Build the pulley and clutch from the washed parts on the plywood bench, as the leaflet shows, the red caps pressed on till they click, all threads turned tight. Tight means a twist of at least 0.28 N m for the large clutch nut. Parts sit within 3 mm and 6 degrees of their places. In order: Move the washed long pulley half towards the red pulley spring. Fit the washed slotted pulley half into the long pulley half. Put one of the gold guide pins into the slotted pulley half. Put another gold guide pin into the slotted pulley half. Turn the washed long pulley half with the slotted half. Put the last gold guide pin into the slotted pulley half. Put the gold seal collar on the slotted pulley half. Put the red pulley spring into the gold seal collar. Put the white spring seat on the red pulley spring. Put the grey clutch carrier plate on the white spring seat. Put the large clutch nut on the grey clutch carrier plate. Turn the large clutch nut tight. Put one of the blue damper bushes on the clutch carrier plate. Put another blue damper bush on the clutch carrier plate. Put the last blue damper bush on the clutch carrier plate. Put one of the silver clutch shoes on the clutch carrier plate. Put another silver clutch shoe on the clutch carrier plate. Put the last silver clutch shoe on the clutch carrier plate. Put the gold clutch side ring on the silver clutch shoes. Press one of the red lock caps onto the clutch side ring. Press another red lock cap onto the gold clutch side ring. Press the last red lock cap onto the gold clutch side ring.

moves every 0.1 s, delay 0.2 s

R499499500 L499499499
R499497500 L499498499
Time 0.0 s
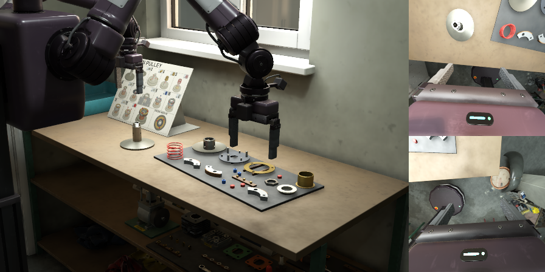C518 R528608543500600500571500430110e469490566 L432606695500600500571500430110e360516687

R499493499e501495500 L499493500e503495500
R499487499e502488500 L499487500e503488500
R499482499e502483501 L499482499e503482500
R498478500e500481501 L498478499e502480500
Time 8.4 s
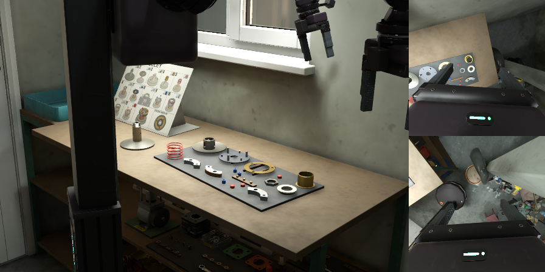C518 R578564464500600500533500406110e535447511 L587571644527595483539473412110e496508674

L493537541497486500500e491538501
L484542544498485503500e488537499
L475546546498484505500e487535498
L467549546498484506500e484532498
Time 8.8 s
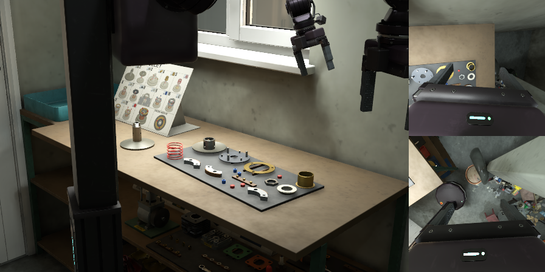C518 R578564464500600500533500406110e535447511 L587586661531594483556468424110e491525675

L460550545499485507500e483530497
L453550542500486509500e483527496
L446549538500486510500e482524497
L443545534500487510500e481521497
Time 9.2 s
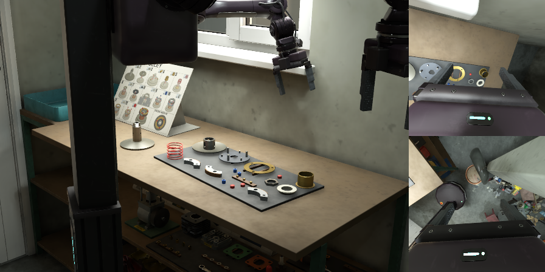C518 R578564465500600500533500406110e535447511 L572608682524596488575473440110e482538674

L441542530499488510500e483518496
L441538524499489510500e484516496
L442533520500491510500e485513497
L446527516500492510500e487511496
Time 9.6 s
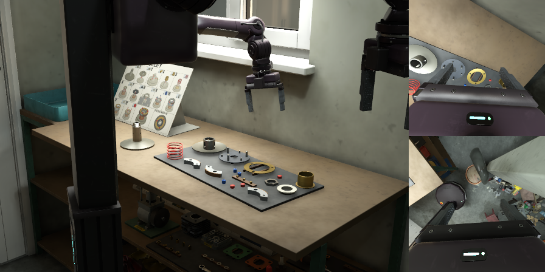C518 R578564465500600500533500406110e535447511 L547628697511599490589486456110e473546673

L452522512500493509500e490509497
L459518508500494507500e491507498
L466513506500495505500e493505499
L475508503500497504500e497503498
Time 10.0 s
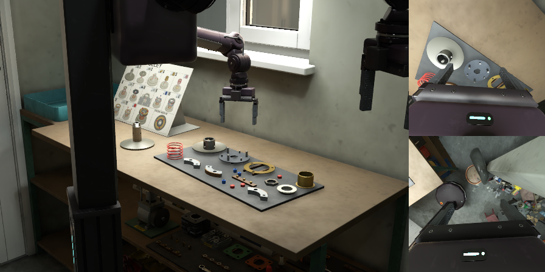C518 R578564465500600500533500406110e535447511 L525640704498599490594499467110e466551672

L485505501500498503500e501502498
L494502499
hold
L499498499
